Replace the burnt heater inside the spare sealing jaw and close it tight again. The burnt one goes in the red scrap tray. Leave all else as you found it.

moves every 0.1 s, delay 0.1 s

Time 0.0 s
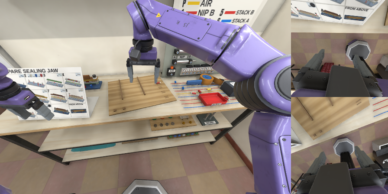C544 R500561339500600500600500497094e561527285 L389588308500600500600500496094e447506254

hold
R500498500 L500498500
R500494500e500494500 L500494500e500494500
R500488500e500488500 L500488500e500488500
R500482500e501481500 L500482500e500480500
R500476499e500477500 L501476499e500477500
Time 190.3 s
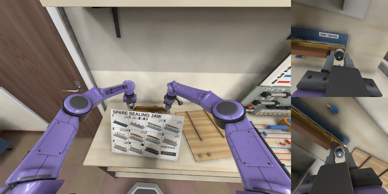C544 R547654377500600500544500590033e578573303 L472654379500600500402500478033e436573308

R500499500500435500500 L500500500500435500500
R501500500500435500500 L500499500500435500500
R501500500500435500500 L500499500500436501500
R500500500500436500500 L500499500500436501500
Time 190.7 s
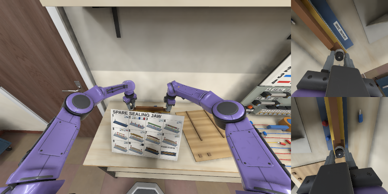C544 R547654377500600500475500597033e578574303 L472654379500600500440500420033e439570308

R500500500500436500500 L500500499500436500500
R500500500500436500500 L500500500501436500500
R500500500500436500500 L499500500500436500500
R500499500500435500500 L500500500500435500500e506496499
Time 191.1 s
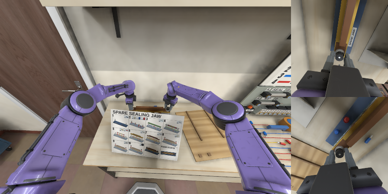C544 R547654377500600500408500540033e578574303 L472654379500600500526500404033e443567308

R500499500500435500500 L500499500500435500500
R500499500500435500500 L500500499500436500500
R500500500500436500500 L500500499500436500500
R500500500500436500500 L500500499500436500500
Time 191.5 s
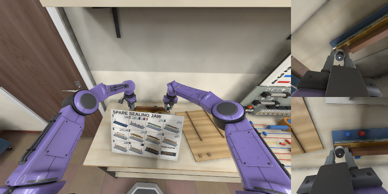C544 R547655377501600500408500461033e578574303 L472655379500600500588500453033e445565308

R500500500500436500500 L500499500500436501500
R500500500500436501500 L500500500500436500500
R500500500500436501500 L500500500500436500500
R500500500500435500500 L500499500500435500500
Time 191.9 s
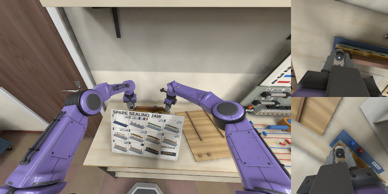C544 R547655377500600500455500411033e578575303 L472655379500600500598500521033e449564307

R500500499500435500500 L500499500500435500500
R500500499500435500500 L500499500501436500500e507497499
R500499500500436500500e498496500 L500500500501436500500
R500499500500436500500 L500500500500436500500
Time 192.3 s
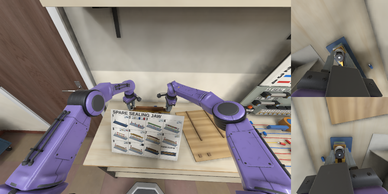C544 R547654377500600500534500406033e579574303 L472654379500600500552500585033e452562307

R499499500500436500500 L500500500500436500500
R500500499500436500500 L500500500500436500500
R500500500500439500500 L500500500500439501500
R501500500500458500500 L500499500500458500500
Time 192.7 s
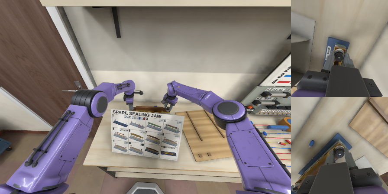C544 R547654377500600501591500458033e579573303 L472654379500600500475500597033e456562306

R500500500500479500500 L500500500500479500500
hold
hold
R500500500
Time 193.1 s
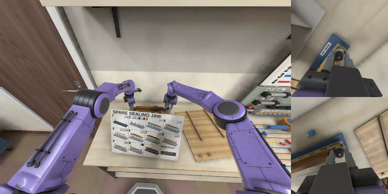C544 R547654377500600501597500476033e579574303 L472654379500600500458500591033e457562306

R500500500500501500481 L500499499500501500481
hold
hold
hold
R500500500500503500500 L500499500500504500500
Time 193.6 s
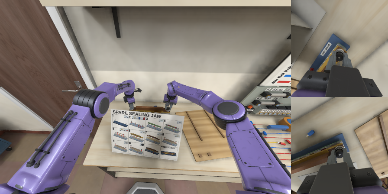C544 R547654377500600501597500475024e578574303 L472654379500600500458500591024e457562306

R500500500500522500500 L500499500500523500500
R500500500500545500500 L500500500500544500500
R500500500500560500500 L500500500500560500500
R500500500500565500500 L500500500500565500500
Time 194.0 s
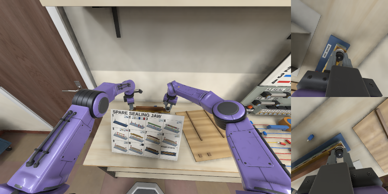C544 R547654377500600500583500444024e578574303 L472654379500600500491500600024e455562306

R500500500500565500500 L500500500500565500500
R500500500500566500500 L500500500500565500500
R500500500500566500500 L500500500499565500500
R500500500500566500500 L500500500499566500500
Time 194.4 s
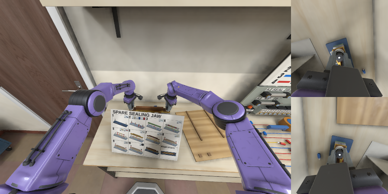C544 R547654377500600500516500401024e578574303 L472654379500600500567500575024e452563307

R500500500500565500500 L500500500499566500500
R500500500500565500500 L500500500499566500500e486506503
R500500500500565500500 L500500500499565500500
R500500500500566500500 L500500500499565500500
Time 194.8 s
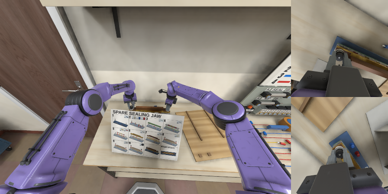C544 R547654377500600500439500421024e578574303 L472654379500600500600500501024e447564308

R500500500500566500500 L500500500499565500500
R500500500500566500500 L500500500499565500500
R500500500500565500500 L500500500499566500500
R500500500500565500500 L500500500499566500500
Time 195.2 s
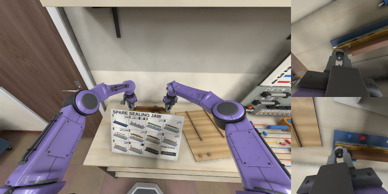C544 R547655377500600500400500491024e578574303 L472655379500600500570500428024e444566308

R500500501500566500500 L500500500499566500500
R500500501500566500500 L500500500499565500500
R500500500500566500500e499497500 L500500500499565500500
R500500500500566500500 L500500500499565500500e489508500
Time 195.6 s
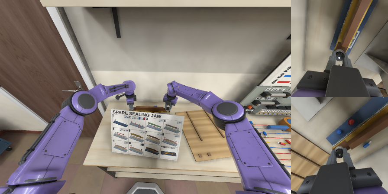C544 R547655377500600500426500567024e578574303 L472655379499600500494500400024e442568308

R500500500500566500500 L500500500499566499500
R500500500500566500500 L500500500499566499500
R500500500500566500500 L500500500499566500500
R500500500500566500500 L500500500500566500500
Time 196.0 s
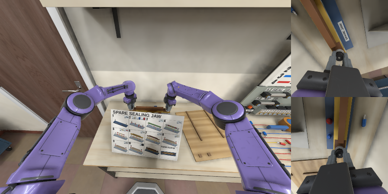C544 R547655377500600500498500600024e578574303 L472655379500600500423500436024e438571308

R500500500500566500500 L500500500500566500500
R500500500500562500500 L500500500500563500500
R500500500500486500500 L500500500500486500500
hold
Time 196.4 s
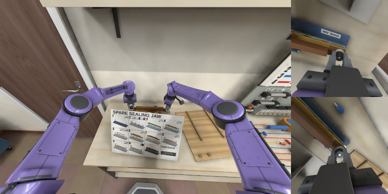C544 R547655377500600500564500577023e578574303 L472655379500600500400500501024e437572308

hold
hold
hold
R500500500500513500500 L500500500500513500500
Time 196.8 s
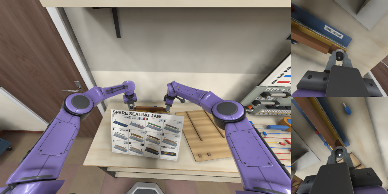C544 R547655377500600500537500593023e578574303 L472655379500600500405500470024e438571308

R500500500500527500500 L500500500500527500500
R500500500500538500500 L500500500500538500500
R500500500500538500500 L500500499500539500500e494507501
R500500500500527500500 L500500499500528501500
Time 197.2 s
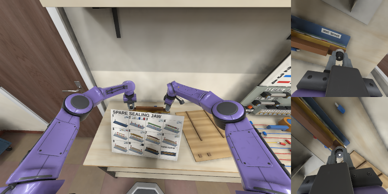C544 R547655377500600500568500573023e578574303 L472655379500600500400500506025e437572308

R500500500500514500500
hold
L500500500
hold
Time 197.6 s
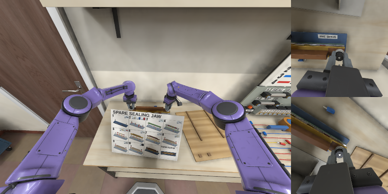C544 R547655377500600500576500565023e578574303 L472655379499600501402499517025e436573308

R500500500500502500500 L500500500500501500500
R500500500500509500500
R500500500500516500500
R500500500500515500500
hold
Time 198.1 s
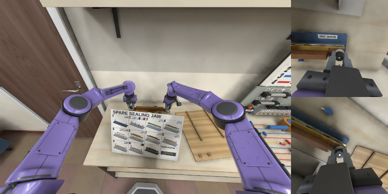C544 R547655377500600500584500555023e578574303 L472655379499600501402499518025e436573308

hold
hold
R500500500500509500500
R500500500500516500500
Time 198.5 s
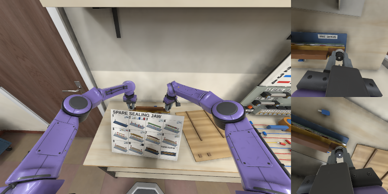C544 R547655377500600500585500553023e578574303 L472655379499600501402499518025e436573308

R500500500500515500500
R500500500500509500500
hold
hold
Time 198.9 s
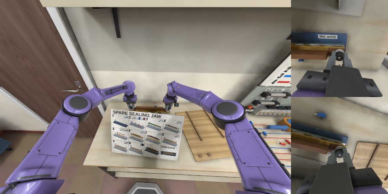C544 R547655377500600500591500540023e578574303 L472655379499600501402499518025e436573308

hold
R500500500500510500500
R500500500500517500500
R500500500500517500500
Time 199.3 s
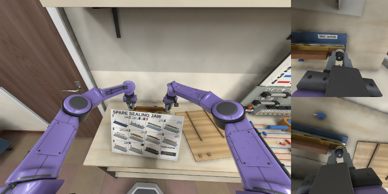C544 R547655377500600500594500535024e578574303 L472655379499600501402499518025e436573308

hold
hold
hold
R500500500500501500516 L500500500500501500515
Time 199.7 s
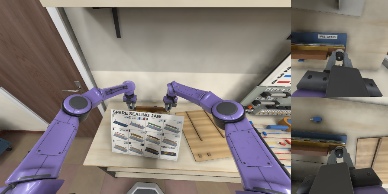C544 R547655377500600500597500525024e578574303 L472655379500600500402499518025e436573308

hold
hold
hold
R500498499 L500498500
R500488499 L500488500
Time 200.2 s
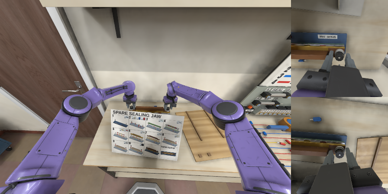C544 R547655377500600500597500524040e578574303 L472655379499600500402499519040e436573308

R501476499500500500508 L499476499500500500508
R508462497 L491462497
R518453494500500500515 L482454495500500500515
R531453490 L468453492
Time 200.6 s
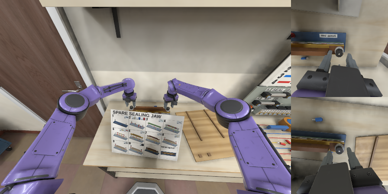C544 R549646376500600500597500524061e582567301 L471646379499600501402499519061e431566307

R539459487500500500507 L460459489499500500508
R538470487 L461469489
R530478489 L469478492
R518488494 L482488495
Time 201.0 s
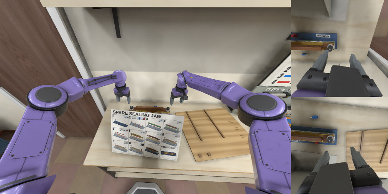C544 R563631372500600501597500524070e594558296 L457631375500600501402500519070e420557303

hold
hold
hold
hold
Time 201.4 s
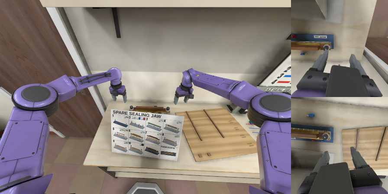C544 R565630372500600501597500524070e595557295 L455630374500600500402500519070e418556301

hold
hold
hold
hold
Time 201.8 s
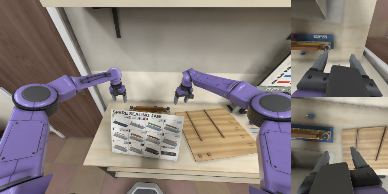C544 R565630372500600500597500524070e595557295 L455630374499600500402499519070e418556302

hold
hold
hold
hold
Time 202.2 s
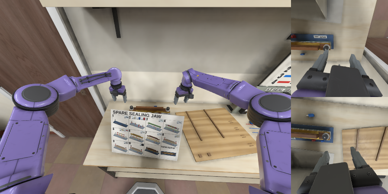C544 R565630372500600500597500524070e595557295 L455630374499600500402499519070e418556302

hold
hold
